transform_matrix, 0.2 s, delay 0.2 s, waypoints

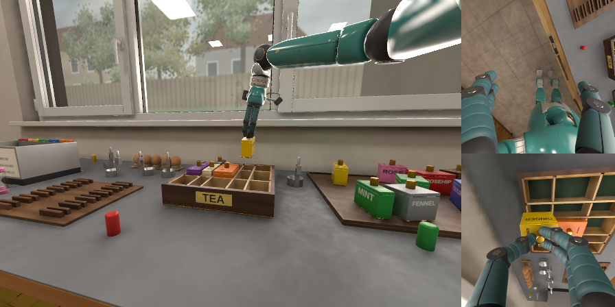R 532 -539 181, 21 3 -98, -50 86 -8, 3, tips 0 -10 145, 12 9 146, -12 11 147. L 486 145 416, 0 0 -100, 0 -100 0, 126, tips 0 75 145, 12 -74 147, -12 -74 147. Base. Head -46 9. Camera 165 -67 204, 69 -71 -16, -72 -70 0
right matrix: -0.841 -0.499 0.210 0.532 -0.504 0.863 0.030 -0.539 -0.197 -0.080 -0.977 0.181; gripper: 0.003; thumb: 0.000 -0.010 0.145; index: 0.012 0.009 0.146; middle: -0.012 0.011 0.147
left matrix: 1.000 0.001 -0.002 0.486 0.001 -1.000 0.000 0.145 -0.002 0.000 -1.000 0.416; gripper: 0.126; thumb: 0.000 0.075 0.145; index: 0.012 -0.074 0.147; middle: -0.012 -0.074 0.147
base: 0.000 0.000 0.000
head: -0.801 0.161

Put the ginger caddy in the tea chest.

right matrix: -0.830 -0.537 0.152 0.533 -0.540 0.841 0.027 -0.539 -0.143 -0.060 -0.988 0.156; gripper: 0.000; thumb: 0.000 -0.001 0.141; index: 0.012 0.003 0.144; middle: -0.012 0.001 0.143
left matrix: 1.000 0.000 0.000 0.486 0.000 -1.000 -0.001 0.145 0.000 0.001 -1.000 0.417
head: -0.797 0.161
